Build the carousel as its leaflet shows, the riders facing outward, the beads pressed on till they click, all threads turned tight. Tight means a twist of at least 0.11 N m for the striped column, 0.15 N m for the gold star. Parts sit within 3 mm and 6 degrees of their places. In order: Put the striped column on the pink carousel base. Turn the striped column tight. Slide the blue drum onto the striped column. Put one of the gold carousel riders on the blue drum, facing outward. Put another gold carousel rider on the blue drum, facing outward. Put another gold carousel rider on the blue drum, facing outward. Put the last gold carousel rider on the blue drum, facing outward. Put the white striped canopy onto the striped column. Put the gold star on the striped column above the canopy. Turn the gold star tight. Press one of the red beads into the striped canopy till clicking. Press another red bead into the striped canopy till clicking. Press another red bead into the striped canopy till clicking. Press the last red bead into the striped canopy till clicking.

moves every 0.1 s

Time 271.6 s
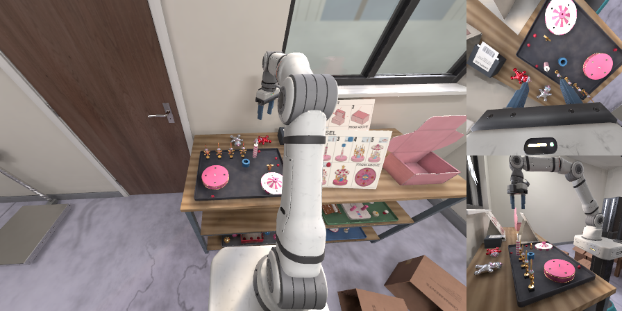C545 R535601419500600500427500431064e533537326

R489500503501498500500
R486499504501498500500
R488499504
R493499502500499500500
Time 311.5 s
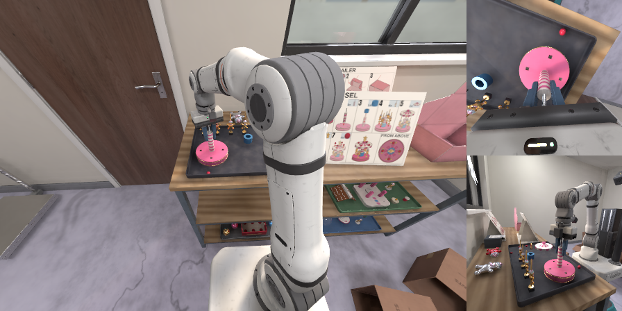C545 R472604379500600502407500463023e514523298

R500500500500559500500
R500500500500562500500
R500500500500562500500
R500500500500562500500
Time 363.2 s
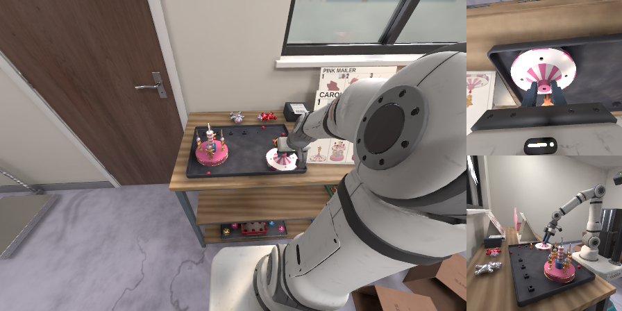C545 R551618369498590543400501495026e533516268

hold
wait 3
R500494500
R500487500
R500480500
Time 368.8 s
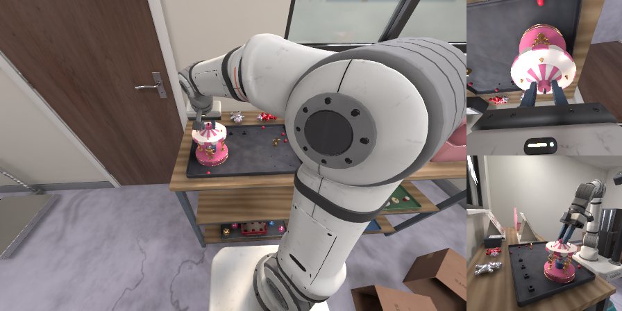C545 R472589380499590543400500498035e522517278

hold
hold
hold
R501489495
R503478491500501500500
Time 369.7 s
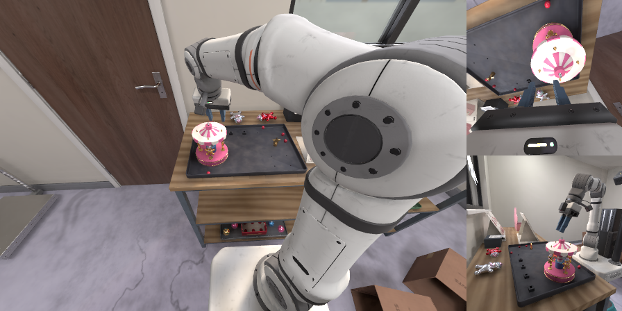C545 R484578378507593537402499520036e525516275

R560509516491533503500
R560520516491534503500
R559527515491534504500
R558529514492534505500
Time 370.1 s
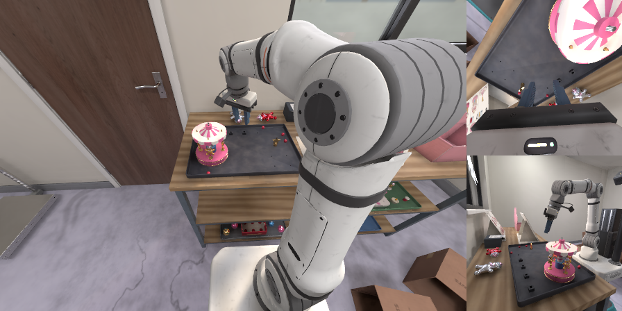C545 R508586384514597520422499563036e526518283

R556530515493533506500
R555530515494533507500
R555530515495533507500
R554530515496533508500
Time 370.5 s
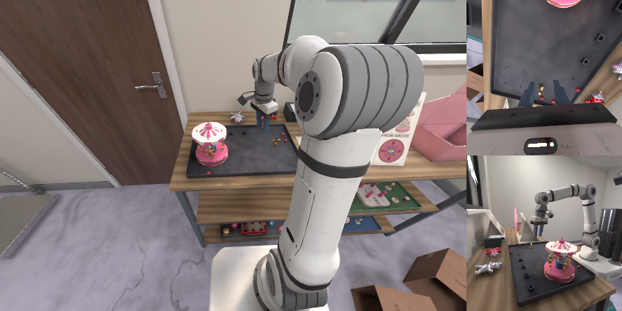C545 R531599390509599506459499591036e529520294

R550527515497530507500
R545523513498527507500
R534518510499520505500
R524513507500514504500
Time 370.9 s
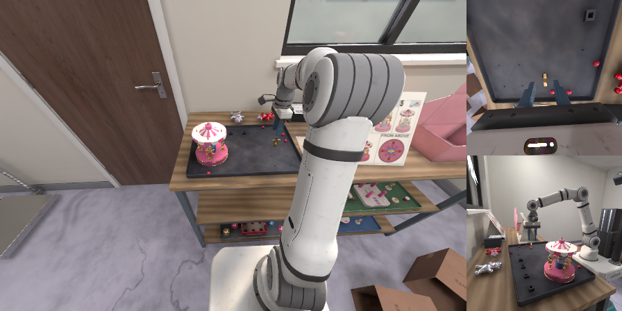C545 R547608395501600501492499600036e536524304

R512506504501507502500
hold
hold
R499500500500500499500
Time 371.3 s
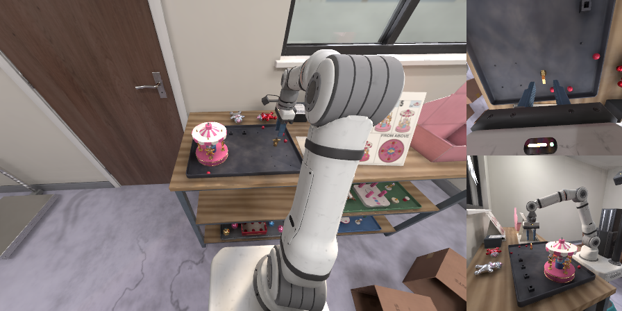C545 R550609396499600502496498600036e538525306

hold
hold
hold
R499508499500499500497
R498517498500498500500
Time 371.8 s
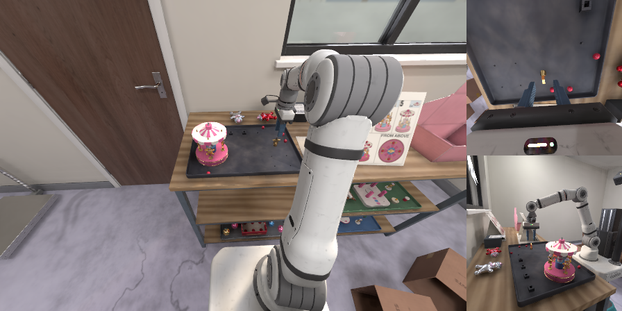C545 R549610396500600502496498600036e537525306

R498522498
R499521498499499500500
R500519499500499500500
R500517500
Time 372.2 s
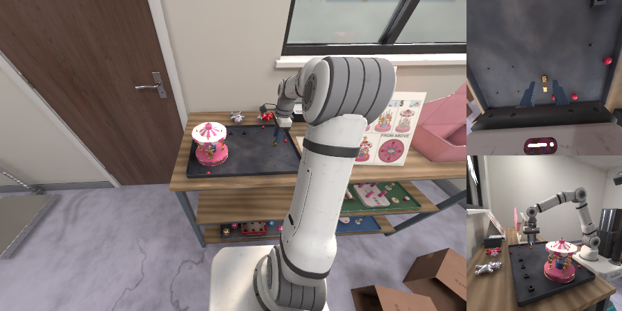C545 R549618395500600501494499600033e538526308

R500510500
R500504500
hold
hold
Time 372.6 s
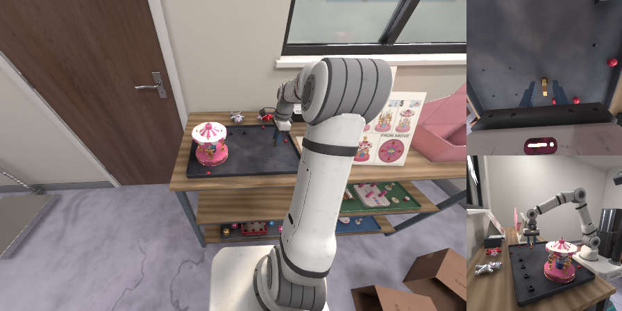C545 R549621395500600501493499600033e538527309

hold
R500499500500500500467
hold
hold
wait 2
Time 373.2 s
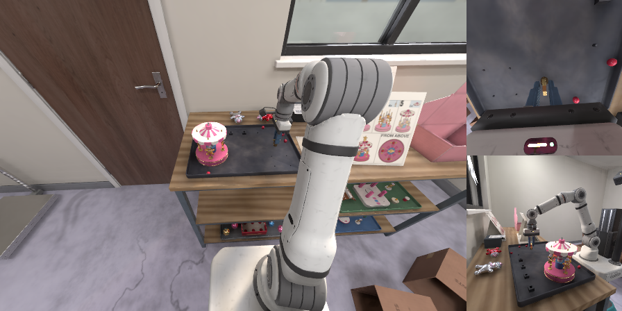C545 R549621395500600501493499600012e538527309

hold
hold
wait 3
R500494500
R500487500
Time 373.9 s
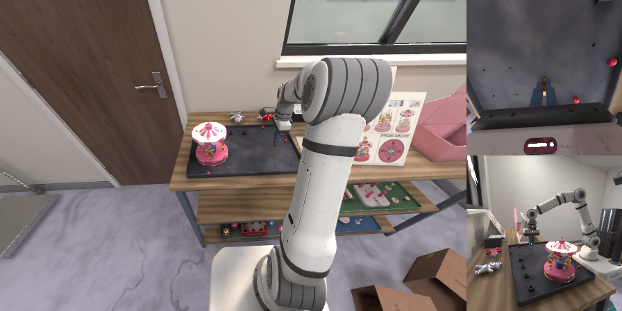C545 R549620395500600501493499600006e538526309

R499480500500499500500
R497477499500497500500
R490475498499487500500
R483473496499476500500
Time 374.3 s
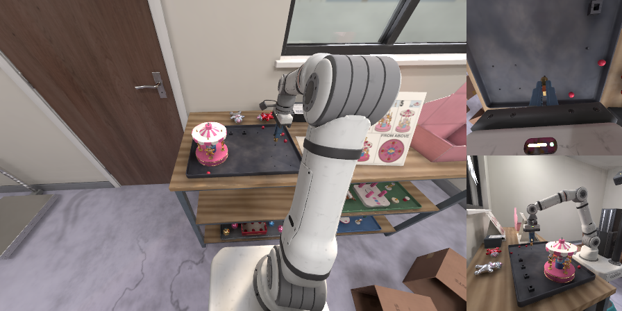C545 R547612395500600501486499599006e537525306

R475476495500465500500
R470481493500459500500
R468484493500456500500
R467484493499456500500
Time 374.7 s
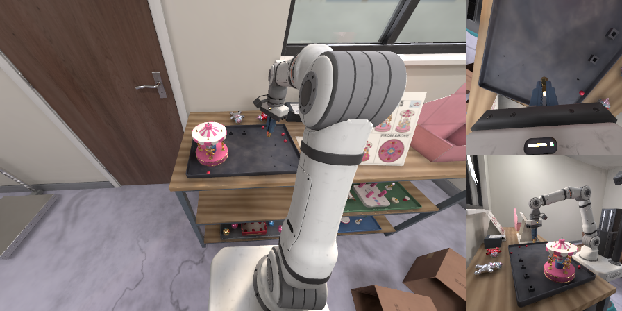C545 R536603392501600501437500578006e533523301

R467484493499455500500
R467484493500455500500
R468485493500455501500
R468485493500455501500
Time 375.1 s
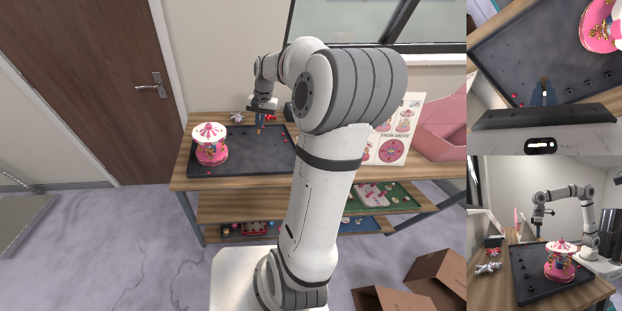C545 R523597390501600501404500526006e529522298

R468485493499455500500
R467484493500456500500
R467484493500456500500
R468485493500455500500
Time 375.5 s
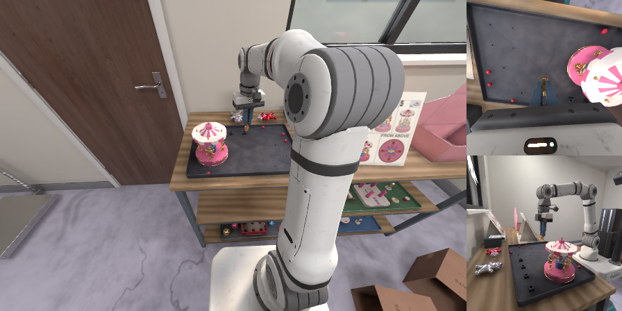C545 R509591387501600501406501465006e526521295

R468485493500455500500
R468484493500455500500
R468484493499455500500
R467484493499455500500
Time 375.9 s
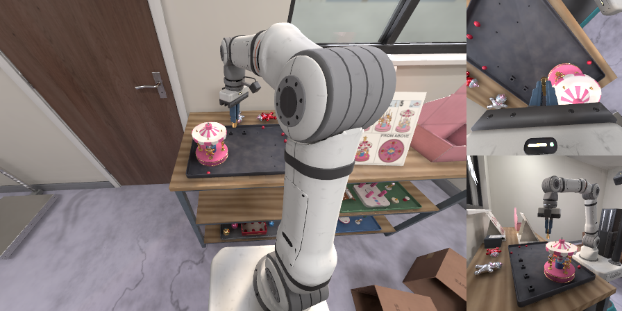C545 R496584384501600502445502416006e522521294

R467485493500456500500
R468485493500456501500
R468485493500455501500
R468485494500456500500
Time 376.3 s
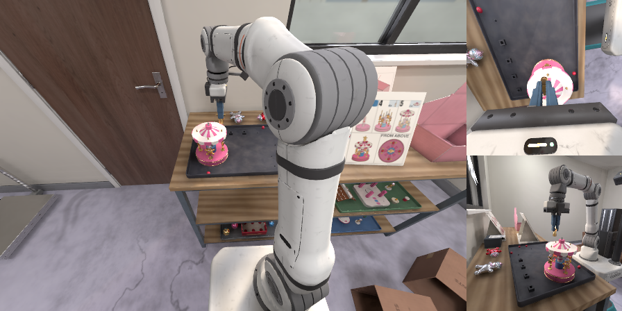C545 R483578382500600502504502400006e519521295

R470486493500459500500
R474488494500465500500
R483498496500475500500
R490506498500486500500
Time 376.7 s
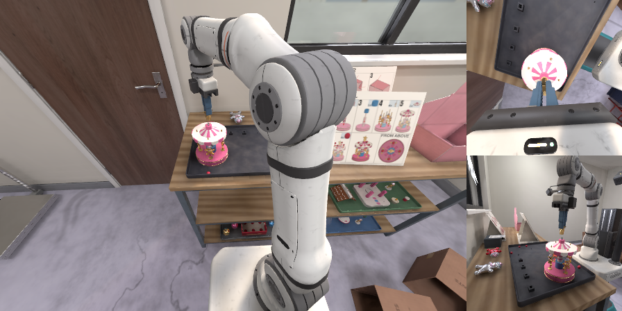C545 R473574379500600502551502414006e515522296

R496507499500494501500
hold
hold
hold
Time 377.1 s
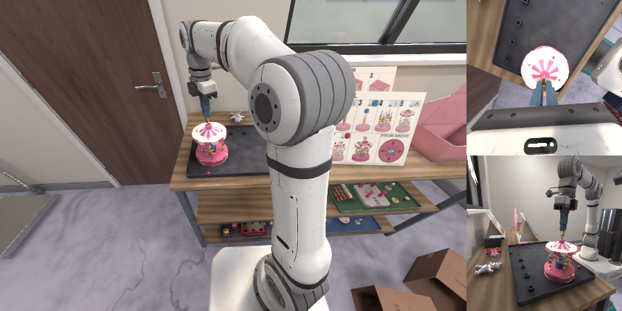C545 R471576379499600502556502417006e515522296

R502500500
R503500500
hold
R501501500
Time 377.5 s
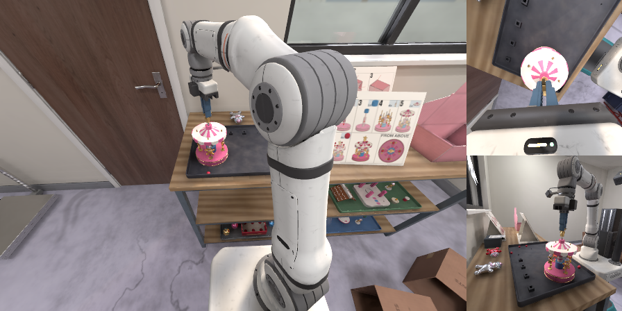C545 R472576379499600502555502417006e515522295

R500503500
R500504500
R500505500
R500505500
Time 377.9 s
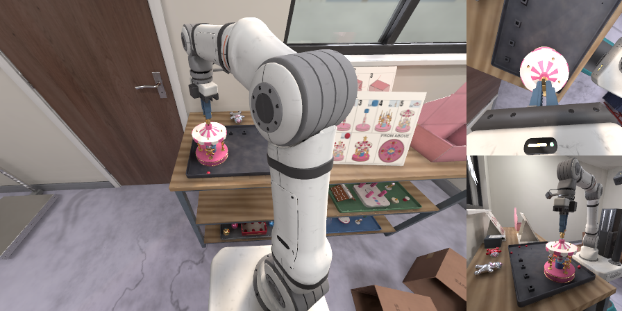C545 R472578379499600502555502417006e515522295

R500504500
R500504500
hold
hold
hold
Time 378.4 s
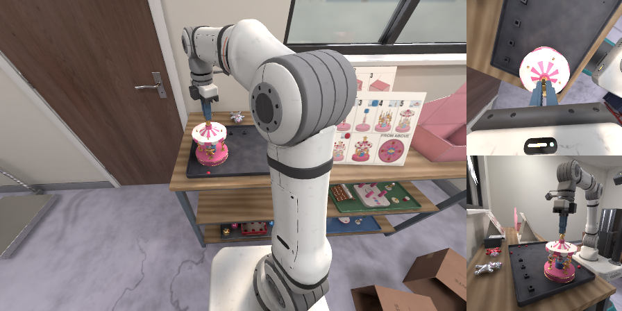C545 R472579379499600502555502417006e515522295

R500501500500523500500
R500501500500546500500
R500501500500559500500
R500501500500561500500
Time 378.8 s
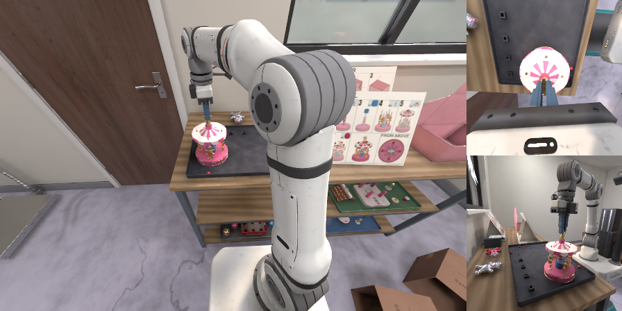C545 R472579379500600502509502400006e515522296

R500501500500561501500
R500501500501561501500
R500501500501561501500
R500501500501561501500
